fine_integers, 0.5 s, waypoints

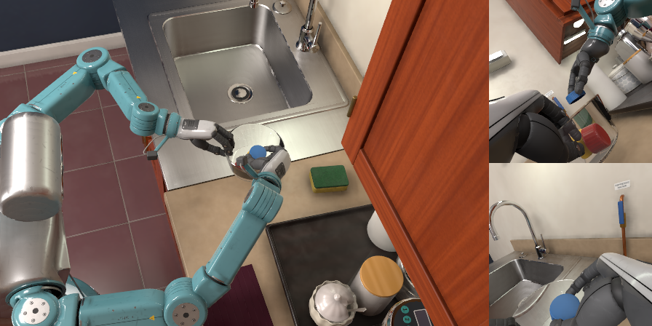R 699 -1 161, -18 79 -58, 98 22 0, 22, tips 15 20 124, 15 71 125, 7 45 63. L 638 64 100, 62 -34 -71, -66 26 -70, 0, tips 15 -39 124, 21 -57 125, 5 -53 125. Camera 352 -705 1266, 23 51 -83, 95 -31 7
69949,-142,16124,-14369,-17879,-7367,2230,1540,2048,12427,1502,7077,12549,668,4479,6306,63818,6442,10045,-14289,21893,-9467,46,1527,-3941,12373,2087,-5668,12475,484,-5308,12485

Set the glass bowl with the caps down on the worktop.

72084,1605,12740,-14339,-17832,-7532,785,1540,2749,12326,1602,6277,12449,670,4485,6304,63771,6420,10198,-14229,21831,-9555,0,1637,-5568,11762,2095,-5010,12223,455,-4532,12034
